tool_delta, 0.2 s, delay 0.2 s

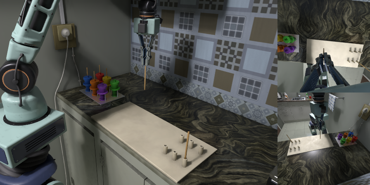R 35 273 936, 0 100 0, 89 0 -46, 4. Base. Camera 560, 1 42 91, 100 -2 0

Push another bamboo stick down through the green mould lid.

R544413502500500500496 B500500500
